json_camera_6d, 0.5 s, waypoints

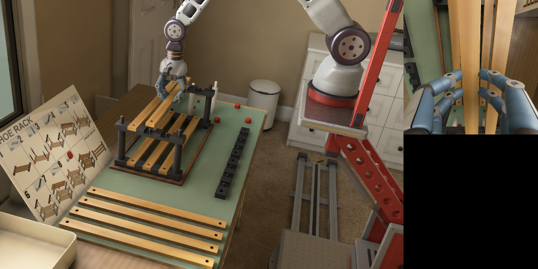R -112 -138 1528, -11 87 49, -97 -20 15, 24, tips 18 -20 146, 18 20 146, -18 20 146, -18 -20 146. Base. Camera 855, 11 -87 -49
{"arm": {"position": [-0.112, -0.138, 1.528], "rotation": [-0.231, 0.453, -0.861, -0.967, -0.205, 0.152], "gripper": 0.024, "thumb": [0.018, -0.020, 0.146], "index": [0.018, 0.020, 0.146], "middle": [-0.018, 0.020, 0.146], "ring": [-0.018, -0.020, 0.146]}, "base": [0.000, 0.000, 0.000]}

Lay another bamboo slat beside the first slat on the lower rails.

{"arm": {"position": [-0.112, -0.131, 1.532], "rotation": [-0.228, 0.456, -0.860, -0.967, -0.205, 0.148], "gripper": 0.009, "thumb": [0.018, -0.002, 0.139], "index": [0.018, -0.005, 0.135], "middle": [-0.018, -0.005, 0.135], "ring": [-0.018, 0.004, 0.135]}, "base": [0.000, 0.000, 0.000]}
